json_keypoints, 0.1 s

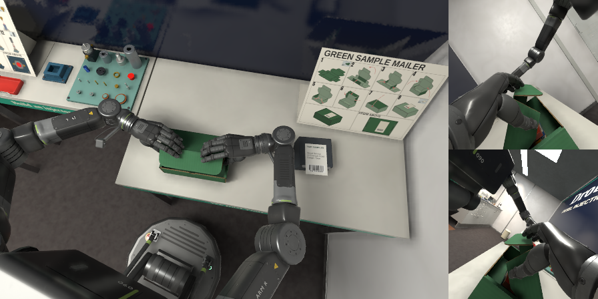R 453 -71 949, -40 59 -70, -35 61 71, 86, tips 15 -4 125, 21 95 126, 5 98 125, -13 97 121, -28 97 106. L 414 80 949, -7 -71 -70, 1 70 -71, 86, tips 16 4 124, 21 -96 125, 5 -98 125, -13 -97 122, -28 -97 106. Base. Camera 249 -191 1715, 31 14 -94, 41 -91 0
{"right": {"points": [501.0, -141.8, 1033.2, 471.6, -103.1, 911.5, 434.3, -39.0, 986.6], "thumb": [15.4, -3.9, 124.9], "index": [21.2, 95.4, 125.7], "middle": [5.0, 98.0, 125.4], "ring": [-12.8, 97.1, 121.3], "little": [-27.7, 96.9, 106.2]}, "left": {"points": [422.1, 165.8, 1032.9, 414.4, 117.2, 911.3, 413.1, 43.3, 986.9], "thumb": [15.8, 3.8, 124.4], "index": [21.1, -96.1, 125.4], "middle": [5.0, -97.9, 125.3], "ring": [-12.7, -97.3, 121.9], "little": [-28.0, -96.8, 106.3]}, "base": [0.0, 0.0, 0.000]}

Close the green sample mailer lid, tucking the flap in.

{"right": {"points": [502.0, -138.0, 1025.6, 468.4, -99.9, 906.8, 431.0, -42.9, 974.5], "thumb": [15.4, 4.1, 125.9], "index": [21.3, 92.4, 125.7], "middle": [4.0, 95.0, 125.4], "ring": [-12.5, 95.5, 122.0], "little": [-27.6, 93.1, 107.6]}, "left": {"points": [424.4, 162.0, 1026.0, 413.4, 113.1, 906.8, 409.1, 44.5, 974.3], "thumb": [14.8, -4.2, 125.4], "index": [21.2, -91.0, 125.3], "middle": [4.0, -95.9, 125.3], "ring": [-12.7, -90.3, 121.9], "little": [-27.9, -93.5, 107.4]}, "base": [0.0, -0.1, 0.000]}
